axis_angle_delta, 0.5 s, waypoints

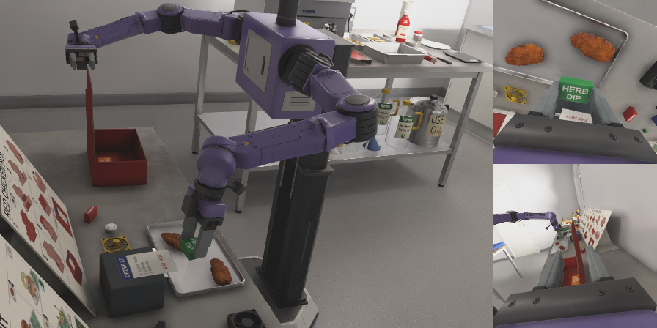R 630 -168 1104, 1 100 -2, 100 -1 -3, 42. L 458 563 928, 17 3 -98, -18 98 0, 55. Base. Camera 755 1462 1603, -36 -82 -44, -93 34 13

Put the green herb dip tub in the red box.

right position: 0.0 0.0 0.0
left position: 1.7 -11.7 5.2; rotation: 0.08 -0.03 -1.00 3.0; gripper: 4.9
base: 0.0 0.0 0.0
